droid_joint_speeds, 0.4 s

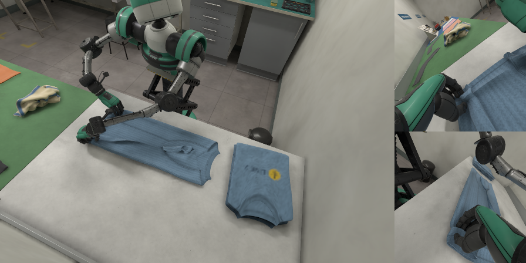R joints 57 48 -60 110 92 -69 -49, 414 -66 16, 0 3 -100, -14 99 3, 15, tips 15 34 122, 20 63 124, 4 65 124, -13 66 121, -28 68 109. L joints 66 4 -38 52 64 -74 -52, 626 -20 17, 0 -4 -100, -24 97 -4, 17, tips 16 -34 123, 21 -65 125, 4 -67 124, -13 -66 122, -28 -68 109. Torso joints 208. Base. Camera 820 665 856, -53 -26 -81, -53 85 7

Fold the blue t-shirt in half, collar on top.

[0.00, 0.00, 0.00, 0.01, 0.00, 0.00, 0.01, 0.82, 0.002, 0.017, -0.002, 0.000, -0.011, -0.002, 0.000, -0.003, 0.002, 0.000, -0.016, 0.000, 0.000, -0.015, 0.000, 0.00, 0.01, 0.00, 0.01, -0.01, -0.01, 0.00, 0.98, 0.004, -0.054, -0.015, -0.001, 0.025, -0.006, 0.000, 0.008, -0.003, 0.000, 0.009, 0.000, 0.000, 0.009, 0.000, 0.000, 0.000, 0.000, 0.000]
